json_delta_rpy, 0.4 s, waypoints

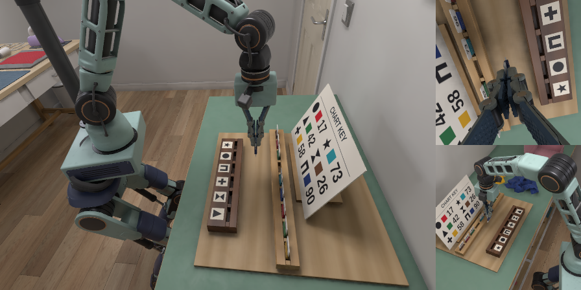R 469 -176 155, 2 -1 -100, -97 26 -2, 0. Camera 333 -673 592, 4 75 -66, 99 -14 -9

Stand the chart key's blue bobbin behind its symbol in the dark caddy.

{"arm": {"position": {"x": -63.4, "y": 9.2, "z": -26.6}, "rotation": {"roll": 0.1, "pitch": 0.7, "yaw": -0.2}}}
